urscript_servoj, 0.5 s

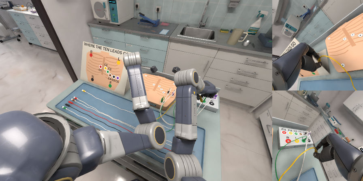R joints -41 51 18 74 -61 -92 46, 603 -84 178, 16 -20 -97, 73 -64 25, 0, tips 14 35 124, 16 56 125, 7 45 63, -10 43 56, -22 42 51. L joints -31 58 53 90 -44 -77 -25, 602 297 174, 5 21 -98, -96 -26 -11, 1, tips 15 -35 124, 16 -57 125, 7 -44 65, -10 -43 58, -22 -41 52. Torso joints 615. Base. Camera 107 37 619, 63 31 -71, 45 -90 0
servoj([-0.7132, 0.8979, 0.3184, 1.2912, -1.0729, -1.6137, 0.7996]) # right
rq_move(254) # right
set_thumb([0.014, 0.035, 0.124]) # right
set_index([0.016, 0.056, 0.125]) # right
set_middle([0.007, 0.045, 0.063]) # right
set_ring([-0.010, 0.043, 0.056]) # right
set_little([-0.022, 0.042, 0.051]) # right
servoj([-0.5337, 1.0094, 0.9326, 1.5749, -0.7751, -1.3366, -0.4288]) # left
rq_move(254) # left
set_thumb([0.015, -0.035, 0.124]) # left
set_index([0.016, -0.057, 0.125]) # left
set_middle([0.007, -0.044, 0.065]) # left
set_ring([-0.010, -0.043, 0.058]) # left
set_little([-0.022, -0.041, 0.052]) # left
set_torso([0.615])
set_base([0.000, 0.000, 0.0000])

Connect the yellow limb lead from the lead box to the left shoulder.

servoj([-0.6257, 0.9977, 0.3763, 1.1096, -1.0216, -1.4611, 1.0926]) # right
rq_move(255) # right
set_thumb([0.016, 0.044, 0.121]) # right
set_index([0.017, 0.048, 0.122]) # right
set_middle([0.006, 0.045, 0.063]) # right
servoj([-0.5459, 1.1590, 0.8990, 1.2486, -0.8383, -1.2469, -0.0527]) # left
set_thumb([0.015, -0.042, 0.122]) # left
set_index([0.017, -0.050, 0.123]) # left
set_ring([-0.011, -0.042, 0.057]) # left
